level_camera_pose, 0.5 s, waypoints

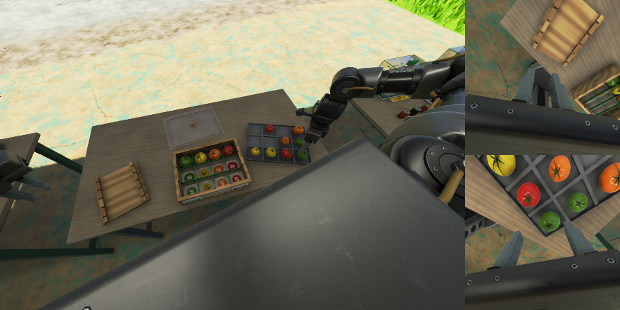R 330 577 405, -1 100 0, 48 0 88, 68. L -518 402 125, 0 100 0, 63 0 78, 26. Base. Head -28 59. Camera 710, 0 86 51, 100 0 0
R582644351499600500548500588068 L370601281500600500563500578026 B500500500 E500500

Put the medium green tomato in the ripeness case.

R590645351500600500548500588068
